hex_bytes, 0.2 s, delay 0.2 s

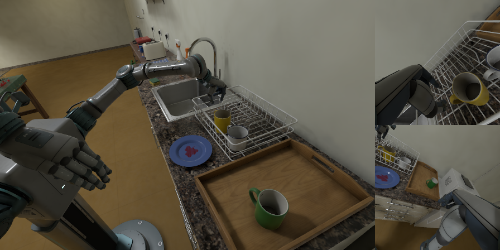R -257 279 228, 0 100 1, 100 0 -7, 93, tips 15 -10 122, 21 103 119, 4 105 123, -13 105 119, -28 101 98. L 99 424 735, -4 99 11, -92 1 -39, 16, tips 15 -23 122, 15 -72 123, 7 -36 87, -9 -31 79, -18 -32 70. Camera 593, -7 61 79, 99 11 0

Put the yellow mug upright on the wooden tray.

80080080080080080000080080080080080080080080080080080080080080080081F808900800800800FFF80178080080D86A7FB800800800800800800800800800
